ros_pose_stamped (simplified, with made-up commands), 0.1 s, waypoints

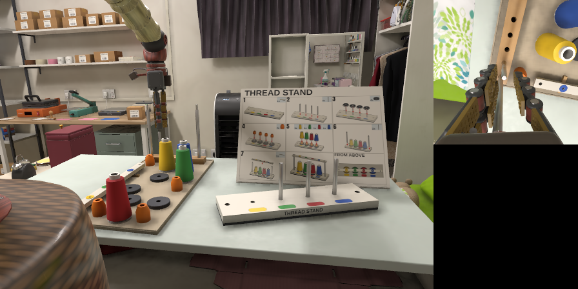R 849 39 951, -1 0 -100, -98 -20 1, 24. Base. Camera -169 -351 1142, 95 18 -25, 17 -98 -3
pose: {position: {x: 0.8486, y: 0.0391, z: 0.9515}, orientation: {x: 0.775, y: -0.632, z: -0.006, w: 0.003}}
gripper: {position: 0.0236}
base: {forward: 0.0000, left: 0.0000, turn_left: 0.000}

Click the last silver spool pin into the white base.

pose: {position: {x: 0.8519, y: 0.0395, z: 0.9397}, orientation: {x: 0.775, y: -0.632, z: -0.003, w: 0.000}}
base: {forward: 0.0008, left: -0.0008, turn_left: 0.000}
